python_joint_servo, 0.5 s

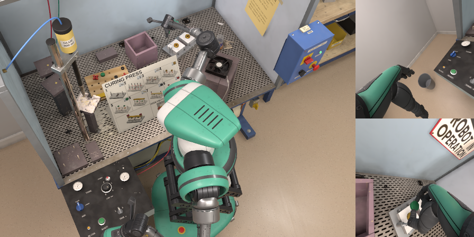R joints 78 130 -100 78 69 -53 74, 16 -842 151, -1 -1 -100, -34 -94 1, 11, tips 17 28 106, 18 64 108, 6 45 63, -10 43 56, -22 42 51. L joints 12 54 18 137 56 -99 29, 410 314 254, 0 0 -100, -100 0 0, 96, tips 15 12 123, 21 -106 124, 4 -106 125, -13 -107 122, -28 -104 102. Torso joints 245. Base. Camera 279 691 1758, -12 -50 -86, -99 17 4
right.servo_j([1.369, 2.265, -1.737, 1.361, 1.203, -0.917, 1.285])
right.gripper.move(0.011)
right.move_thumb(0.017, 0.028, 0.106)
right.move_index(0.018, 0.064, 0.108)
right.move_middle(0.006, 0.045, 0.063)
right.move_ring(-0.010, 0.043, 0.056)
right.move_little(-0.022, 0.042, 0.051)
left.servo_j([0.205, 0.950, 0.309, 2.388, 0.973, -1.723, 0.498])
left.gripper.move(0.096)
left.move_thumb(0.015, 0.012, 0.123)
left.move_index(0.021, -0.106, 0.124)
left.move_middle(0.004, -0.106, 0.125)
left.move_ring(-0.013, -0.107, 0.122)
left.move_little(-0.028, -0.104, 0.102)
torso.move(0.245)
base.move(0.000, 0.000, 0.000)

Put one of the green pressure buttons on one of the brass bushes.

right.servo_j([1.557, 2.185, -1.997, 0.962, 1.324, -0.784, 1.130])
right.gripper.move(0.000)
right.move_thumb(0.017, 0.034, 0.104)
right.move_index(0.019, 0.056, 0.104)
right.move_middle(0.006, 0.045, 0.062)
right.move_little(-0.021, 0.041, 0.052)
left.servo_j([0.206, 0.950, 0.307, 2.387, 0.973, -1.723, 0.498])
